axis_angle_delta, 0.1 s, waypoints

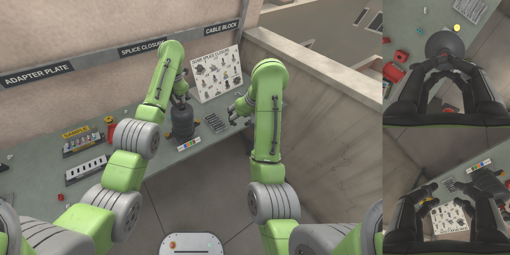R 515 -196 1139, 29 -1 -96, -1 100 -1, 30, tips 18 -23 146, 18 23 146, -18 23 146, -18 -23 146. L 652 49 1097, 11 -6 -99, -50 -86 0, 0, tips 19 6 145, 18 -2 142, -18 -5 146, -18 4 146. Base. Head 0 52. Camera 99 -4 1616, 62 0 -79, 0 -100 0

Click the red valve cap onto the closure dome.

right position: 0.4 0.1 -0.2; rotation: -0.44 -0.57 0.69 0.4; gripper: 3.0; thumb: 0.0 0.0 0.0; index: 0.0 0.0 0.0; middle: 0.0 0.0 0.0; ring: 0.0 0.0 0.0
left position: -0.4 0.7 -3.5; rotation: 0.45 0.89 0.11 3.5; thumb: 0.0 -2.5 -1.3; index: 0.0 2.9 -1.7; middle: 0.0 3.4 -2.4; ring: 0.0 -3.4 -2.4
base: 0.0 0.0 0.0
head: 0.8 0.0
